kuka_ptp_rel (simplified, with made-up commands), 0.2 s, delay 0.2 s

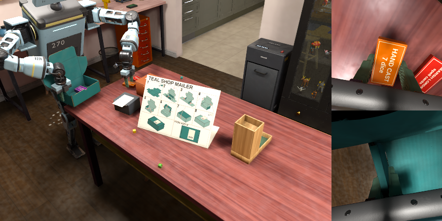R joints 116 48 -115 115 87 -72 -123, 404 -235 62, -14 -2 -99, -16 99 0, 9. L joints 115 34 -120 94 87 -60 -102, 508 205 15, 0 1 -100, -31 95 1, 48. Torso joints 417. Base. Camera 1922 -837 1006, -58 57 -58, 72 70 -3

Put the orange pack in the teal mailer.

R: PTP_REL {A1 -0.21, A2 -0.08, A3 -0.08, A4 -0.23, A5 -0.03, A6 0.14, A7 -0.14}
R: GRIP(0.2)
L: PTP_REL {A1 4.38, A2 -0.61, A3 1.55, A4 4.08, A5 2.79, A6 -3.60, A7 3.21}
L: GRIP(46.9)
SET_torso({t1 0.9})
